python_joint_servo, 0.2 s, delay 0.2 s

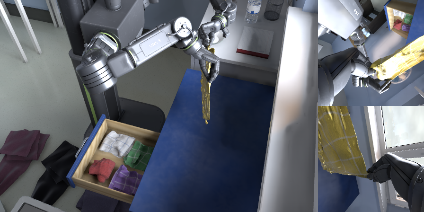R joints 141 53 -116 117 80 -75 27, 506 -236 458, 21 -44 -87, 90 43 1, 0, tips 11 39 104, 19 43 106, 2 38 105, -10 38 102, -24 39 92. L joints 99 41 -97 101 3 50 -2, 456 -42 436, 30 -95 -3, 95 30 9, 0, tips 11 -34 105, 15 -41 105, 3 -40 105, -11 -38 102, -23 -40 92. Torso joints 566. Base. Camera 606 -992 1217, -23 60 -77, 95 32 -3
right.servo_j([2.469, 0.933, -2.016, 2.045, 1.403, -1.306, 0.479])
right.gripper.move(0.000)
right.move_thumb(0.011, 0.039, 0.104)
right.move_index(0.019, 0.043, 0.106)
right.move_middle(0.002, 0.038, 0.105)
right.move_ring(-0.010, 0.038, 0.102)
right.move_little(-0.024, 0.039, 0.092)
left.servo_j([1.735, 0.716, -1.695, 1.762, 0.047, 0.871, -0.035])
left.gripper.move(0.000)
left.move_thumb(0.011, -0.034, 0.105)
left.move_index(0.015, -0.041, 0.105)
left.move_middle(0.003, -0.040, 0.105)
left.move_ring(-0.011, -0.038, 0.102)
left.move_little(-0.023, -0.040, 0.092)
torso.move(0.566)
base.move(0.000, 0.000, 0.000)

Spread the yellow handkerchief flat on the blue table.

right.servo_j([2.645, 0.723, -2.185, 2.018, 1.339, -1.369, 0.514])
right.move_thumb(0.015, 0.059, 0.094)
right.move_index(0.016, 0.029, 0.100)
right.move_middle(0.004, 0.033, 0.102)
right.move_little(-0.024, 0.040, 0.092)
left.servo_j([1.692, 0.691, -1.705, 1.779, 0.043, 0.797, -0.076])
left.move_thumb(0.015, -0.057, 0.094)
left.move_index(0.017, -0.029, 0.100)
left.move_middle(0.004, -0.035, 0.102)
left.move_little(-0.023, -0.039, 0.092)
